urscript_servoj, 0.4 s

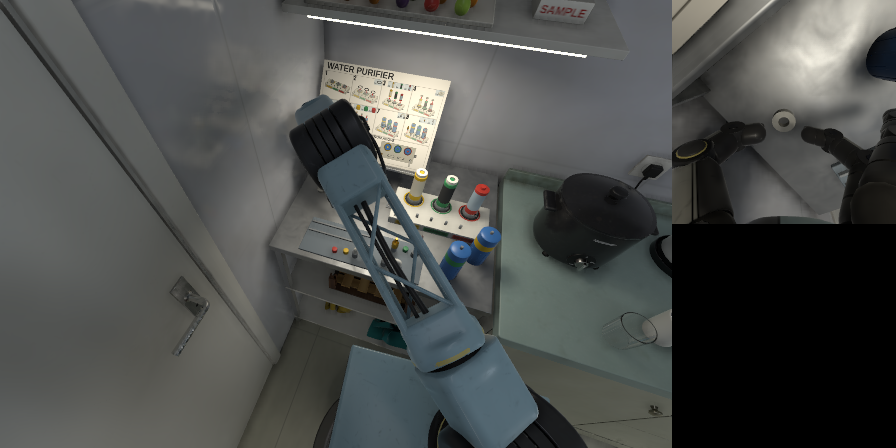R joints -46 66 -25 63 28 57 149, 773 478 837, -1 0 -100, -65 -76 1, 43, tips 0 -34 158, 30 124 157, 0 32 160, -30 124 157. Torso joints 532. Base. Camera 11 222 1674, 57 15 -81, 25 -97 0
servoj([-0.8075, 1.1516, -0.4408, 1.1080, 0.4906, 0.9875, 2.6027])
rq_move(184)
set_thumb([0.000, -0.034, 0.158])
set_index([0.030, 0.124, 0.157])
set_middle([0.000, 0.032, 0.160])
set_ring([-0.030, 0.124, 0.157])
set_torso([0.532])
set_base([0.000, 0.000, 0.0000])

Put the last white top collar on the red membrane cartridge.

servoj([-0.8102, 1.1797, -0.4323, 1.1188, 0.4991, 0.9418, 2.5998])
set_base([0.000, 0.000, 0.0001])
